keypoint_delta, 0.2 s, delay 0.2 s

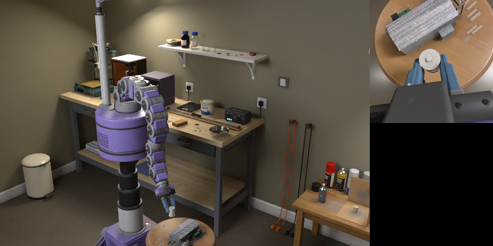R -79 1204 1834, 33 73 -59, -88 0 -48, 29. Base. Camera 2040, 0 36 93, 100 1 0

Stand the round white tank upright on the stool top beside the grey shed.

R508523481475499486525498513 B500500500
